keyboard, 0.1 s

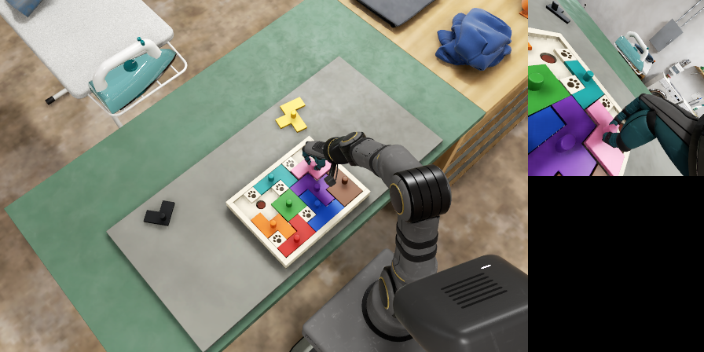R 91 1258 690, -1 100 1, -74 -1 67, 5, tips 13 27 104, 13 50 105, 5 38 53. Base. Camera 1323, -3 89 46, 100 3 0

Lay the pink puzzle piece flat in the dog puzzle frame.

> f1 x5
